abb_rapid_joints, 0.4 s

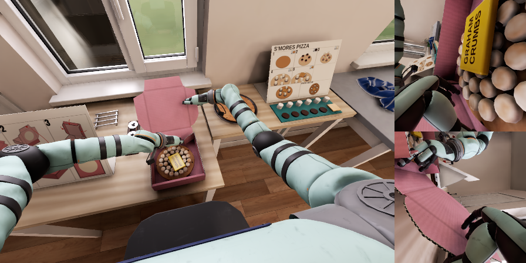R joints 45 15 -7 47 111 -74 -99, 621 -91 968, 57 44 -69, -18 89 42, 24, tips 15 14 90, 14 65 92, 5 36 63. L joints 61 35 -90 89 41 -25 4, 474 9 873, 50 -1 -86, 0 100 -1, 56, tips 14 9 103, 12 -82 105, 5 -37 62. Torso joints 359. Base. Head -12 52. Camera 81 -16 1481, 58 -13 -81, -21 -98 1
T_ROB_R: MoveAbsJ [45.4,14.9,-6.7,47.4,111.2,-73.9,-99.3], vmax, fine, tool0;
T_ROB_R: g_MoveTo 24.3;
T_ROB_R: Set_thumb [15.0,13.7,90.3];
T_ROB_R: Set_index [13.6,64.9,91.5];
T_ROB_R: Set_middle [5.3,36.4,62.5];
T_ROB_L: MoveAbsJ [61.4,35.0,-89.7,88.9,40.6,-25.4,3.9], vmax, fine, tool0;
T_ROB_L: g_MoveTo 55.6;
T_ROB_L: Set_thumb [13.8,9.0,102.8];
T_ROB_L: Set_index [12.4,-81.9,105.5];
T_ROB_L: Set_middle [5.0,-36.5,62.2];
Set_torso [358.8];
Set_base [0.0,0.0,0.0];
Set_head [-12.0,52.1];

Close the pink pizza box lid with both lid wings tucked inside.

T_ROB_R: MoveAbsJ [49.0,22.1,-14.3,61.6,112.2,-88.1,-81.3], vmax, fine, tool0;
T_ROB_R: g_MoveTo 23.4;
T_ROB_R: Set_thumb [14.6,14.3,90.6];
T_ROB_R: Set_middle [5.3,36.4,62.3];
T_ROB_L: MoveAbsJ [61.2,34.7,-90.0,88.2,40.6,-25.0,3.6], vmax, fine, tool0;
T_ROB_L: g_MoveTo 41.1;
T_ROB_L: Set_thumb [18.8,6.0,103.1];
T_ROB_L: Set_index [16.4,-73.9,107.5];
Set_base [0.0,-0.1,0.0];
